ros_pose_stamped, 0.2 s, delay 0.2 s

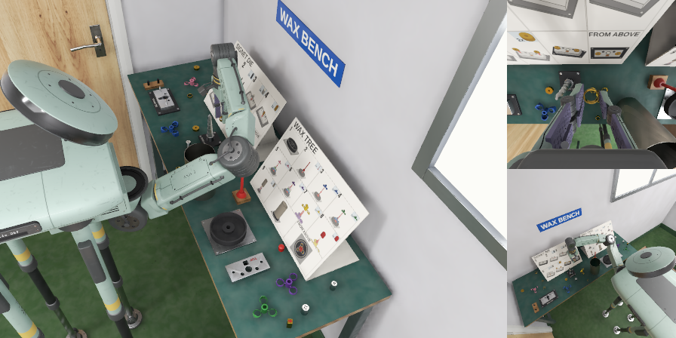R 613 265 181, 1 0 -100, 2 -100 0, 26. Base. Camera 210 -836 1163, 30 61 -73, 92 -39 5
pose: {position: {x: 0.6130, y: 0.2648, z: 0.1815}, orientation: {x: 1.000, y: 0.011, z: 0.003, w: 0.000}}
gripper: {position: 0.0257}
base: {forward: 0.0000, left: 0.0000, turn_left: 0.000}

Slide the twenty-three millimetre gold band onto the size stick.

pose: {position: {x: 0.5904, y: 0.3301, z: 0.1634}, orientation: {x: 1.000, y: 0.012, z: 0.002, w: -0.002}}
gripper: {position: 0.0001}
base: {forward: 0.0000, left: 0.0002, turn_left: 0.000}
